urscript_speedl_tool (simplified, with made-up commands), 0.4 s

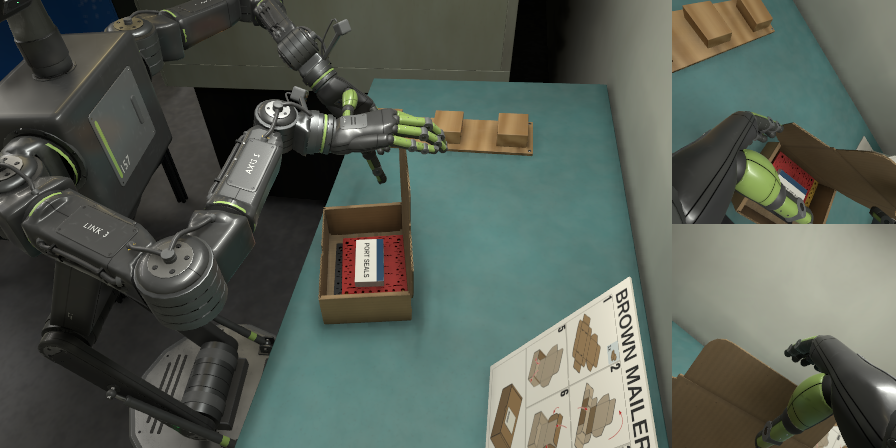R 56 554 710, 59 80 1, 80 -59 0, 96, tips 15 -12 123, 21 105 124, 4 106 125, -12 107 122, -27 101 104. L -6 624 873, 23 39 -89, -65 -62 -44, 96, tips 15 12 123, 21 -106 124, 4 -107 125, -12 -107 121, -28 -104 102. Base. Camera 1690, -8 69 72, 99 11 0

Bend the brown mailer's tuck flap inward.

right: speedl(in_tool([-0.008, -0.045, 0.099, -0.11, -0.06, 0.04]), a=5)
right: rq_move(0)
right: set_thumb([0.000, 0.000, 0.000])
right: set_index([0.000, 0.000, 0.000])
right: set_middle([0.000, 0.000, 0.000])
right: set_ring([0.000, 0.000, 0.000])
right: set_little([0.000, 0.000, 0.000])
left: speedl(in_tool([0.019, 0.018, 0.026, -0.07, 0.13, -0.05]), a=5)
left: rq_move(0)
left: set_thumb([0.000, 0.000, 0.000])
left: set_index([0.000, 0.000, 0.000])
left: set_middle([0.000, 0.000, 0.000])
left: set_ring([0.000, 0.000, 0.000])
left: set_little([0.000, 0.000, 0.000])
set_base([0.000, 0.000, 0.000])
